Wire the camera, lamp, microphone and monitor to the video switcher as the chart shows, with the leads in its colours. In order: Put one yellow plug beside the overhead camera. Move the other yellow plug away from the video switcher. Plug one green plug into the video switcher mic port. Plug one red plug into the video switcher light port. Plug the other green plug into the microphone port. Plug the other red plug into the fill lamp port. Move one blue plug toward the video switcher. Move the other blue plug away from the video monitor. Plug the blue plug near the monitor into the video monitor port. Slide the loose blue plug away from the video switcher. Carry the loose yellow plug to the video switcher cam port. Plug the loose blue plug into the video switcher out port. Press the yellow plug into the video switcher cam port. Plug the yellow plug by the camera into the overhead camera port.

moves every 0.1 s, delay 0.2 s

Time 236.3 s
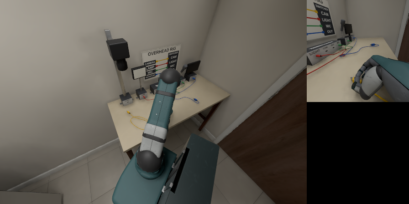C546 R529686403466569564588499548000t519541606i519553608m506543574e522565350 E441547

R492505497499498500500t502515489i504483488
R492505497t502517488i503482488m500500497
R493507497m500500497
R494509497499499501500m500500497
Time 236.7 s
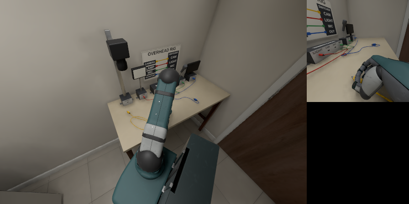C546 R526686402465569563586499550000t518542605i520551606m506543571e521564350 E441547

R495510498m500500497
R496510499m500500497
Rt502515490i503486490m500500497
Rt501511493i502490493m500500497
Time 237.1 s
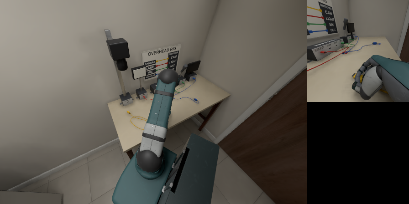C546 R524689401463569562586500551000t518541606i520550607m506543567e520566351 E441547

Rt501513492i502488492m500500497
Rt502515490i503486490m500501498
Rt502517489i503485489m500501498
Rt503518487i504483487m500501499
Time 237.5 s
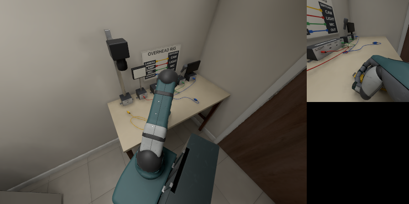C546 R524689401463569562586500551000t518541606i520550607m506544564e520566352 E441547

Rm500501499
Ri504484487
Rt502514490i503488491m500501498
R502499500t501509493i502492494m500501497
R506497501500501500500t500505496i501496497
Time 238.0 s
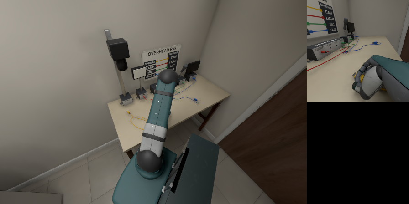C546 R524689401463569562586500551000t518541606i519550607m506545562e520566352 E441547

R508497502t500500499i501501500m500501498
R505498502500501500500t500502498i501499499m500499502
Rt501507496i501493496m500498504
Rt501508495m500499504
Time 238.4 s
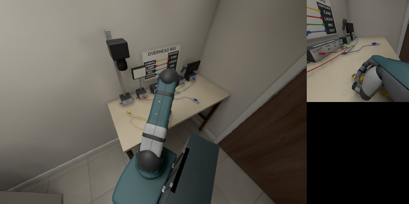C546 R527688402464569562587500550000t518540605i520552607m506546560e521565351 E441547

Rt501508496
R500501499499500501500
R500501500497501503500i500492495m500500499
R500500500495502505500
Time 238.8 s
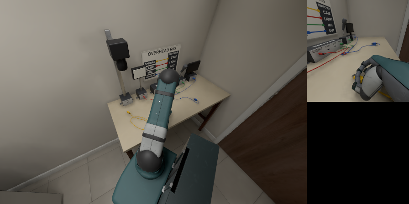C546 R527688401464570562587500550000t518540605i521551607m506545564e521565351 E441547

R500499500494503506500t501509496
R501499500494503506500
R501499500495504506500t502511494i501490493
R501499500495504506500t502513493i502488492
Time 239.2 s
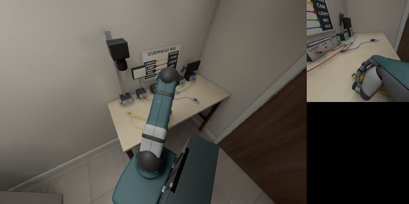C546 R527688401461571558588511545000t517541606i520551608m506545563e520561348 E441547

R500500500494504506500t502511494i502489493
R500500500494504506500t502509495i502491494
R501500500495504506500t502510494i502490493
R501499500495505506500t503512493i503488492
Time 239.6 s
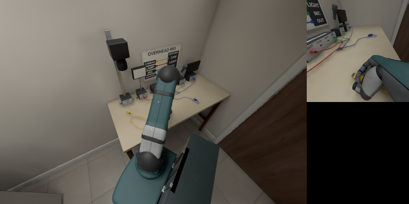C546 R526688401458572555589523539000t517541606i519551608m506545563e519558345 E441547

R501499500495506507500t503514492i503487491
R501500500496505505500t503516490i503485489
Rt504517488i504484487
R502501501t504519487i504482486
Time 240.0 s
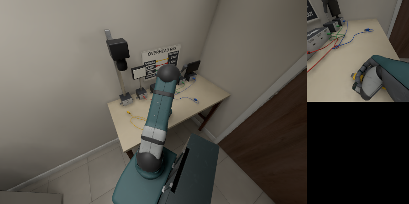C546 R527687401455572553589533530000t517541606i519551608m506545563e519556343 E441547

R503501501500501500500t503516489i503485488m500501498
R503501501t503512493i503488492m500501497
R503501501t502507496i502493495
R502501500501499499500t501502498i501497498m500501498
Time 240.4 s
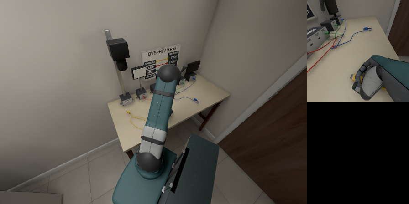C546 R528688402456572553590534529000t517541606i519551608m506546561e519557343 E441547

R501501500503497496500t501501499i500499499m500500501
R500501500504495494500t500500499i499499499m500499504
R500501500504495494500m500498506
R500501500505496494500i500499499m500498506
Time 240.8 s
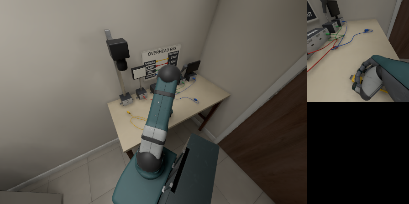C546 R528688402457572554590528534000t517540606i520551608m506546561e520558345 E441547

R500501500505496494500
R500501500505496494500t501504498i501497498m500500503
R499501500506496493500t502511494i502490494
R499501500506496494500t503518489i503484489m500500499
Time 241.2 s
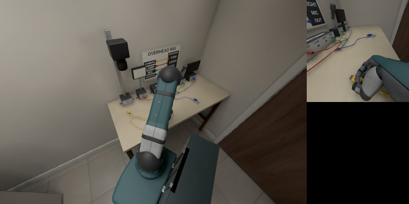C546 R529688402461572557589516542000t518540605i520551607m506544567e521560347 E441547

R499501500505497494500t503517489i503485489m500500497
R499501500505497494500t503516491i503487491
R499501500506497494500m500500497
R500501500505498495500m500501498
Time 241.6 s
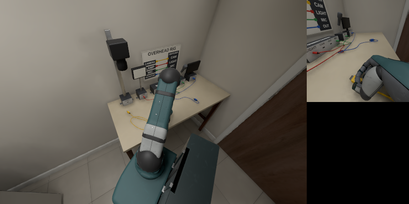C546 R529689402464571561588505547000t517541606i519550607m506544565e522564350 E441547

Rt503517489i504485489m500501498
Rt503519487i504483487
hold
hold
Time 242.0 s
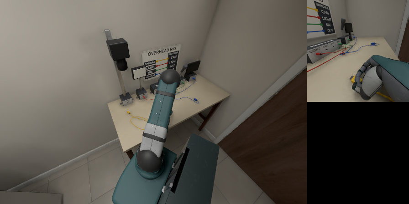C546 R529688402465570563587499549000t517541606i519550607m506545563e522566351 E441547

R500501501t503516488i504486489m500500501
R501501501t501507495i501496495m500499504
R502501501t500494500i499509500m500497506
R502500501t500488501i498515501m500499509
hold
Rt500490502
R500500500500501501500m500500502
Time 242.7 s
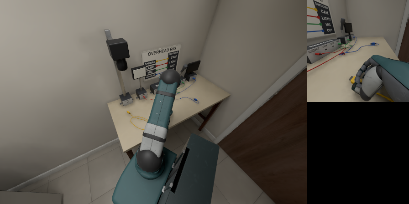C546 R529688402466570563588499548003t518534606i518561607m507543571e522566351 E441547

R500501500499501502500
R499501500498502503500
R499501500497502504500t499500500i500499500
R499501500496502505500t499501500
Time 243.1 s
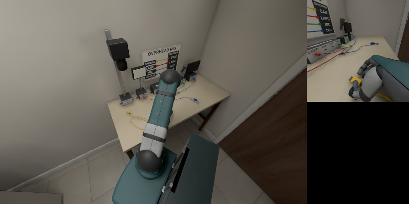C546 R529688402465570563588502547012t518528607i517565608m507543574e522565350 E441547

R499501500496502505500
R500501500497502504500t499502500i500499500
R500501500497502504500
R500501500497502504500
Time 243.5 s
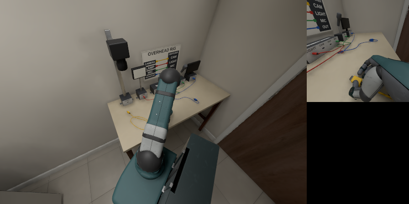C546 R529689402462570560589510544010t518529606i518565608m507543574e521563349 E441547

R500501500497501503500t499501500
Rt499501500
hold
R501501500500500500500
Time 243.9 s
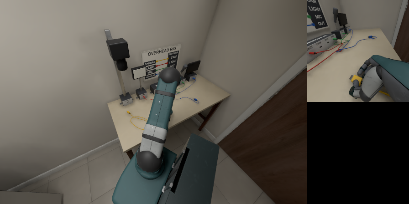C546 R528689402460571558590516541009t518530606i518564608m507543574e521562348 E441547

hold
R500501500
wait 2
R500500500
R500499500500501501500
R499500500
R498500499499501502500
R497500499499501502500
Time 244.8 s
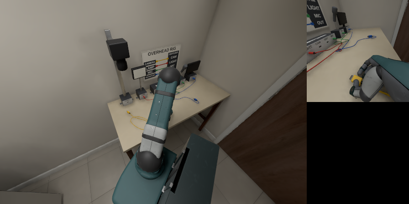C546 R528689402460571558590517540008t517531606i518564608m507543574e521562348 E441547

R497500499499501502500t499499501
Rt500499501
Rt500499500
Rt501500500
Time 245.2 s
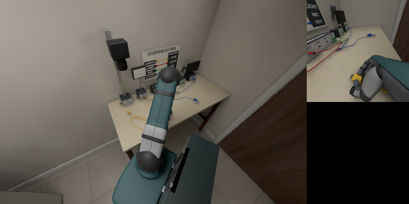C546 R527689402459570558590520539008t517530607i518564608m507543574e520561347 E441547

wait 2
R499502500500499499500
R499503500501498498500
R500503500502497496500
R500503500503496495500
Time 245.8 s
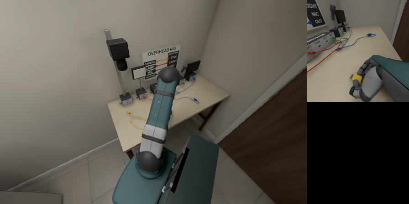C546 R527689402459571558590519540009t518530607i518564608m507543574e520562348 E441547

R500503500504495493500
R500503500504494491500
R500503500504495492500
R499503500504496493500t500500499m499501501
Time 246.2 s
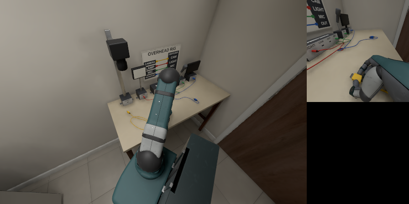C546 R527691402462572559588509546009t518530607i518564608m507543573e521565350 E441547

hold
hold
hold
R500501500500500500500t499501500m500500501
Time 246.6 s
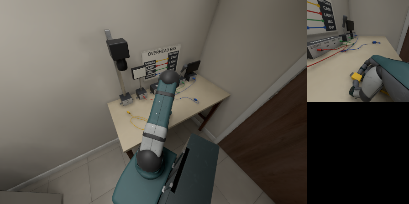C546 R527691402465572560586500551010t518530606i518564608m506544574e522567352 E441547

Rt499500500i500495500
hold
Rt500501500i500499500
Rt500509496i501494496m500500498
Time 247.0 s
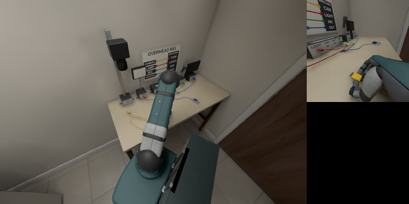C546 R527691402465572560586499551009t518529607i518563608m506544574e522567352 E441547

Rt502516492i503488492m500500497
R499501500t502521489i504483489
Rt502520490i503483490m500500497
Rt502520490m500500497
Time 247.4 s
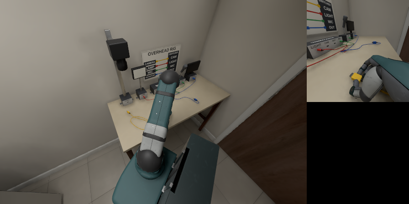C546 R527691402465572560586500551008t518530606i519562607m506544572e522567352 E441547

Rm500500497
Rm500500497
Rm500500497
hold
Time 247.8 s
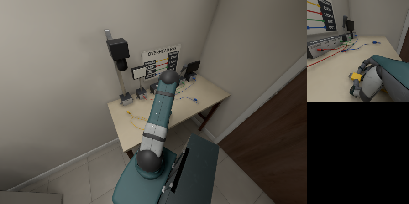C546 R527691402465572560586500551007t518532606i521562608m506545568e522567352 E441547

R500499500i501482488m501500497
R500489501
R500476504t503518491i501483489m500500497
R501467511501499500500t503514493i503486492
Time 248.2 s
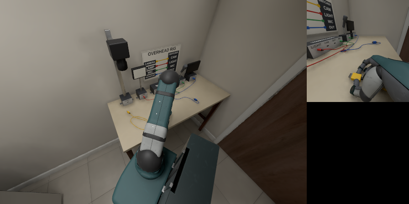C546 R527691401465572560586500551007t517532606i519562608m506545565e521566351 E441547

R503465520t502510496i501490495m500501498
R505469532501499499500t502508497i499491495
R506474542501498499500
R507480548
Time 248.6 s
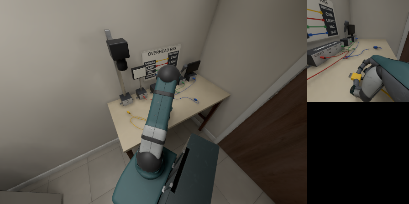C546 R528677408465572560586499551007t518532606i519562608m506545562e518555342 E441547

R509485550501499500500t501510495
R510494550501499499500t501512494i502489493m500499501
R511502551501499499500t502514493i503487492
R512510550501499499500t502516492i503485491
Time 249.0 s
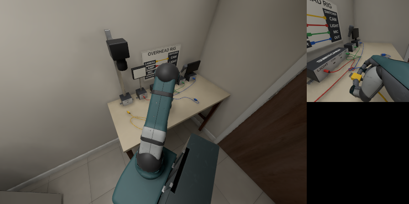C546 R531669429464571560585498553008t518532606i518562608m507546562e517556344 E441547

R512515548t502517491i503484490
R508518543502499499500t502519490i503482489
R502518536
R496517529501498500500
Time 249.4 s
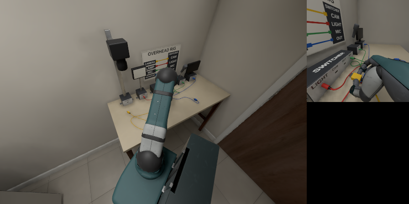C546 R535675452463571560583496555007t518532606i518562608m507545563e519569354 E441547

R492515524500498500500
R494510514
R498504504
R500500500501500500500t502518490i504483489
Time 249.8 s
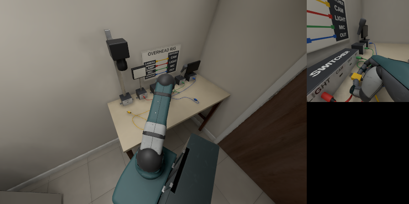C546 R532681462462571559582496557007t518532606i518562608m507545563e518578359 E441547

Rt502514493i503486492m500501499
Rt501509496i502490495
Rt501508496i502491495
hold
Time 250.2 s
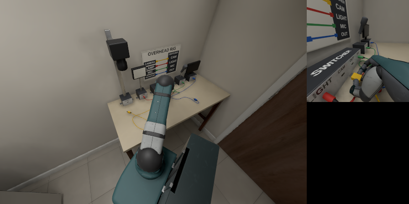C546 R532681463462570560582496557007t518532606i518562608m507545562e518579360 E441547

Rm500499500
hold
R498501503499498497500
R496502506498495494500
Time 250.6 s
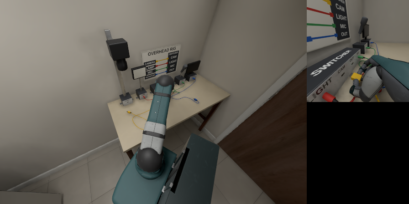C546 R532681463462570560582496557007t519531606i518562608m507545562e518579360 E441547

R496502508498495493500
R496502507498495494500t500510496
R497502507
R497501507500499499500
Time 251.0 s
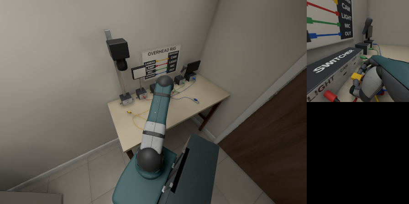C546 R531682465464575556578491562007t519531606i518562608m507545562e518580361 E441547

hold
hold
hold
R500500500
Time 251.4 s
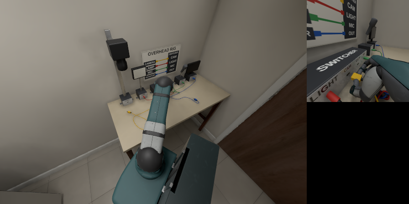C546 R530683467464576555576490564007t518532606i518562608m507545562e517582361 E441547

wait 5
R498499502500499500500
R497499503
R498501504
R500502504
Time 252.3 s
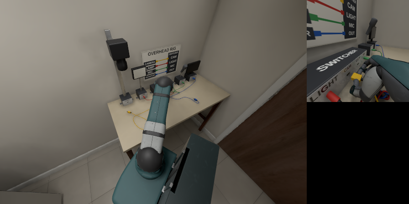C546 R529682468464576555576490564007t518532606i518562608m507545562e517582362 E441547

R501502503
hold
R499499501
R498498501
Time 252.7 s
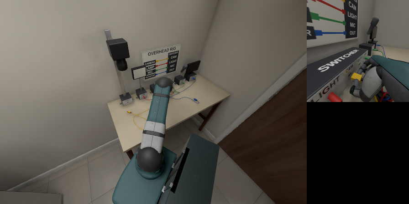C546 R529683469464576554576490565007t518532606i518562608m507545562e517583362 E441547

R499499502
R500501502t501511495i501490495m500500501
R499500502t502513494i502488494
Rt503515493i503486493
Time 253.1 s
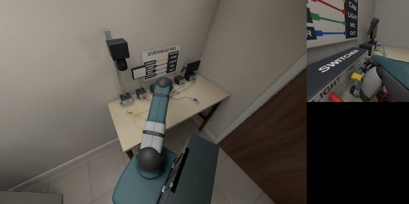C546 R529683470463575554576490565007t517532606i518562608m507545562e517583362 E441547

R499499502t503517492i503484491
Rt503518491i503483490
Rt503520489i503481488
hold
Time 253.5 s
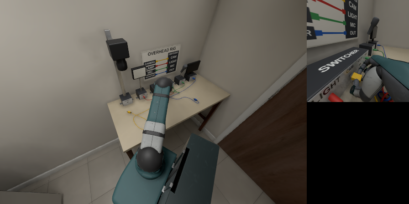C546 R529683470463575554576490565007t517532606i518562608m507545563e516583362 E441547

hold
R499500503
R499499504500499499500
R498499504
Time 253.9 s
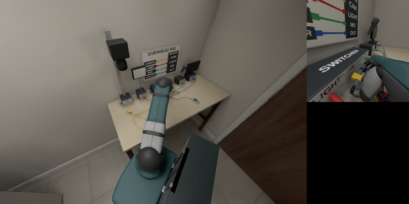C546 R528683470463575554576490565007t517532606i518562608m507545563e516584363 E441547

hold
R497499504
R497499504
R497499504
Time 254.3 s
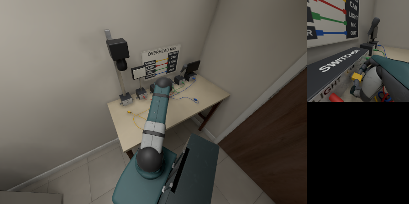C546 R528683470463576554575490565007t517532606i518562608m507545563e516584363 E441547

hold
hold
hold
R497500503
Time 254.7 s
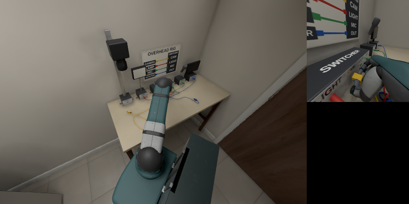C546 R528683470463576554575490565007t517532606i518562608m507545563e516584363 E441547

R496500503
R495500503500499500500
R493500504
R492500506
R492500506
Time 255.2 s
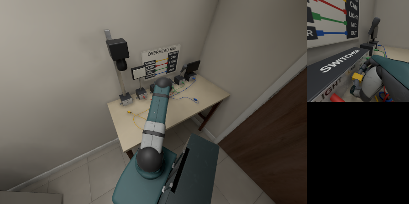C546 R527683471463576554575490565007t517532606i518563608m507545563e515584363 E441547

R493499506500498499500
R494499506
R494499505
hold
